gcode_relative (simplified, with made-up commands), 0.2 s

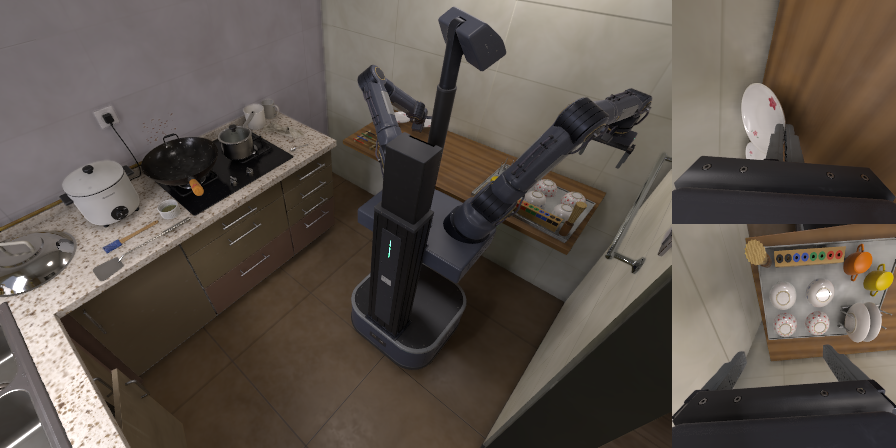R 463 -385 1016, 17 0 -99, 2 100 1, 110. L 579 399 791, 66 19 -73, -70 -21 -68, 2. Base. Camera -914 -439 1782, 49 50 -72, 69 -73 -3

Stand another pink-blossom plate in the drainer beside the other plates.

T2 G91 G1 X-10.2 Y-3.3 Z39.0 A-4.8 B-0.7 C3.6 S0.4
